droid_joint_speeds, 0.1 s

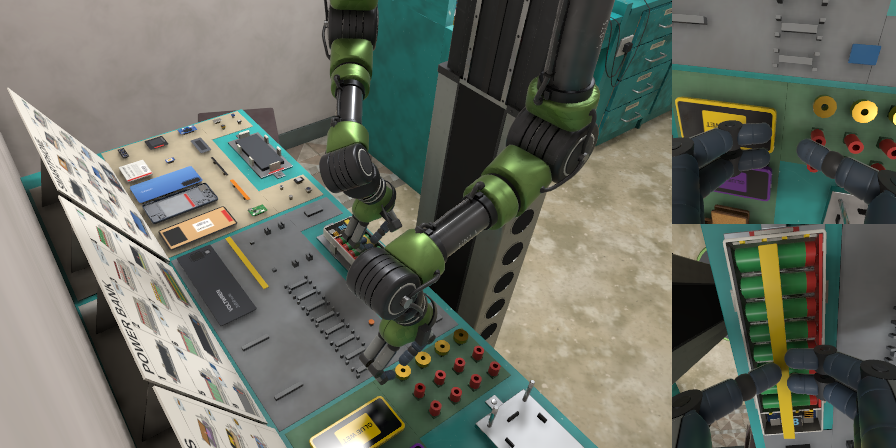R joints -54 -17 93 31 -100 52, 158 -26 859, 1 -1 -100, 100 0 1, 3, tips 0 -11 129, 12 9 131, -12 9 131. L joints 5 -14 96 -3 -114 -5, 313 246 883, 12 1 -99, -99 0 -12, 20, tips 0 19 130, 12 -18 131, -12 -18 131. Torso joints 833. Base. Camera 695 623 1670, -42 -61 -67, -83 56 2

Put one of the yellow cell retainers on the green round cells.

[-0.04, 0.01, -0.01, 0.01, 0.03, 0.03, 1.00, 0.000, 0.000, 0.000, 0.000, 0.000, 0.000, 0.000, 0.000, 0.000, 0.00, 0.00, 0.00, 0.00, 0.00, 0.00, 0.84, 0.000, 0.000, 0.000, 0.000, 0.000, 0.000, 0.000, 0.000, 0.000, 0.000, 0.000, 0.000, 0.00]
